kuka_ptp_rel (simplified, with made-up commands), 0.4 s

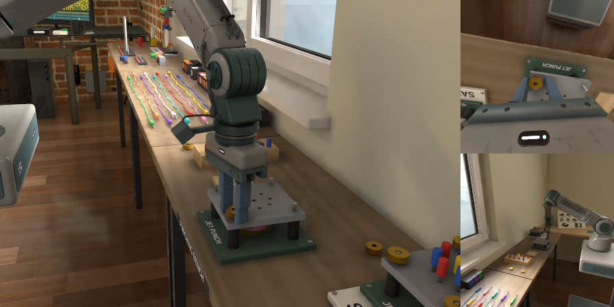R joints -11 60 -56 103 62 55 90, 513 -242 78, 0 0 -100, -28 96 0, 35. Torso joints 529. Base. Camera 326 -883 428, 25 90 -35, 96 -26 2

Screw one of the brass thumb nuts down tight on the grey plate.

PTP_REL {A1 3.84, A2 -4.44, A3 6.91, A4 0.09, A5 -6.84, A6 -5.24, A7 -42.05}
SET_base({forward 0.1, left 0.0, turn_left -0.05})
